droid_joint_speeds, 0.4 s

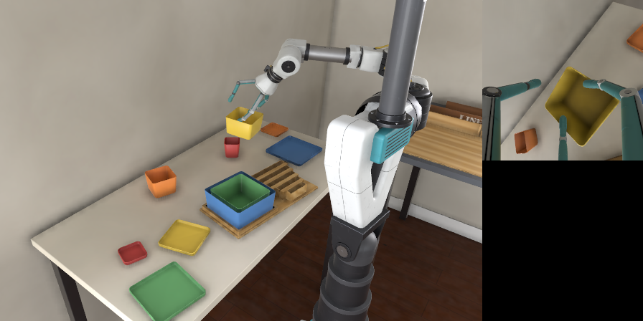R joints 90 64 -85 102 -106 56 24, 672 -238 189, 61 19 -77, -73 -24 -64, 91, tips 0 -54 200, 43 26 200, -44 26 199. Torso joints 351. Base. Camera -340 767 844, 60 -60 -53, -70 -71 1

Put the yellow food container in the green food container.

[0.11, -0.24, 0.04, 0.64, -0.41, 0.57, 1.09, 0.24, 0.000, 0.000, 0.000, 0.005, 0.000, 0.000, -0.007, 0.000, -0.002, 0.000, 0.000, 0.000, 0.000]
